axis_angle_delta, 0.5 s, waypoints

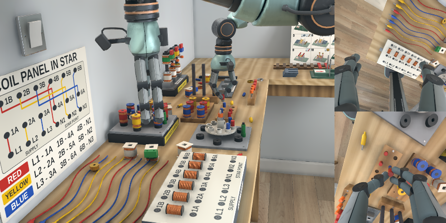R 289 -497 892, 2 1 -100, 99 14 3, 3, tips 0 -11 145, 12 11 147, -12 6 145. L 599 128 1081, 0 0 -100, 0 -100 0, 126, tips 0 75 145, 12 -74 147, -12 -74 147. Base. Camera 639 792 1288, -10 -94 -32, -99 13 -5

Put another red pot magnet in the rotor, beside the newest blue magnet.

right position: 3.2 11.2 0.5; rotation: 0.46 -0.44 0.77 2.9; gripper: 0.0; thumb: 0.0 0.4 -0.1; index: 0.0 -0.5 -0.2; middle: 0.0 0.0 0.0
left position: 0.1 0.1 0.0
base: 0.0 0.0 0.0
